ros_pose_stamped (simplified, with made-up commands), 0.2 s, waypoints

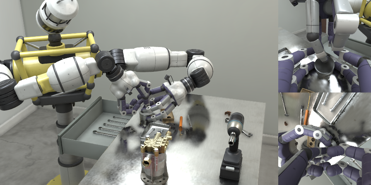R 496 418 210, -5 56 -83, 7 -83 -56, 0, tips 0 0 234, 29 18 173, -29 18 174, -29 -18 174. L 495 421 196, 8 -91 -41, -100 -9 0, 61, tips 29 43 234, 29 -44 234, -29 -45 235, -29 45 235. Camera 2104 71 1045, -89 18 -41, 21 98 -3
right_pose: {position: {x: 0.4965, y: 0.4177, z: 0.2102}, orientation: {x: -0.955, y: -0.042, z: 0.012, w: 0.292}}
right_gripper: {position: 0.0000}
right_thumb: {thumb_x: 0.0005, thumb_y: 0.0004, thumb_z: 0.2343}
right_index: {index_x: 0.0295, index_y: 0.0183, index_z: 0.1730}
right_middle: {middle_x: -0.0295, middle_y: 0.0176, middle_z: 0.1736}
right_ring: {ring_x: -0.0295, ring_y: -0.0176, ring_z: 0.1736}
left_pose: {position: {x: 0.4955, y: 0.4208, z: 0.1961}, orientation: {x: 0.618, y: -0.567, z: 0.402, w: 0.366}}
left_gripper: {position: 0.0613}
left_thumb: {thumb_x: 0.0295, thumb_y: 0.0433, thumb_z: 0.2345}
left_index: {index_x: 0.0295, index_y: -0.0437, index_z: 0.2343}
left_middle: {middle_x: -0.0295, middle_y: -0.0449, middle_z: 0.2348}
left_ring: {ring_x: -0.0295, ring_y: 0.0450, ring_z: 0.2346}

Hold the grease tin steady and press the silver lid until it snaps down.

right_pose: {position: {x: 0.4964, y: 0.4178, z: 0.1985}, orientation: {x: -0.956, y: -0.040, z: 0.013, w: 0.291}}
right_thumb: {thumb_x: 0.0007, thumb_y: -0.0002, thumb_z: 0.2335}
right_index: {index_x: 0.0295, index_y: 0.0181, index_z: 0.1728}
right_middle: {middle_x: -0.0295, middle_y: 0.0175, middle_z: 0.1749}
right_ring: {ring_x: -0.0295, ring_y: -0.0175, ring_z: 0.1749}
left_pose: {position: {x: 0.4954, y: 0.4207, z: 0.1952}, orientation: {x: 0.618, y: -0.567, z: 0.402, w: 0.367}}
left_gripper: {position: 0.0617}
left_thumb: {thumb_x: 0.0295, thumb_y: 0.0443, thumb_z: 0.2346}
left_index: {index_x: 0.0295, index_y: -0.0445, index_z: 0.2345}
left_middle: {middle_x: -0.0295, middle_y: -0.0318, middle_z: 0.2324}
left_ring: {ring_x: -0.0295, ring_y: 0.0311, ring_z: 0.2316}
